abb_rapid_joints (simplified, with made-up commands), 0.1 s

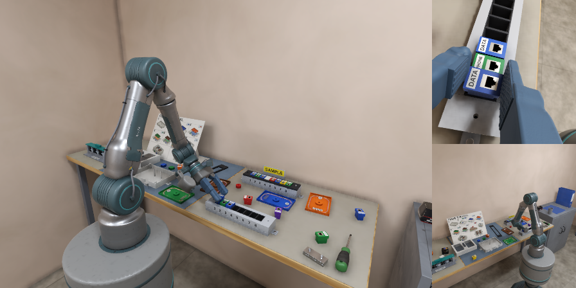R joints 13 18 142 -71 55 -23, 300 -257 71, -22 -74 -63, -96 29 -2, 36. Torso joints 119. Base. Camera -509 -547 597, 89 33 -32, 35 -94 0
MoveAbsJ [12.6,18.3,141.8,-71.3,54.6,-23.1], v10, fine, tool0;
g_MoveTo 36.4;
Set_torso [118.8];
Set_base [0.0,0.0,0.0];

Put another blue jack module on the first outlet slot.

MoveAbsJ [12.6,18.3,141.8,-71.3,54.6,-23.2], v10, fine, tool0;
g_MoveTo 47.5;
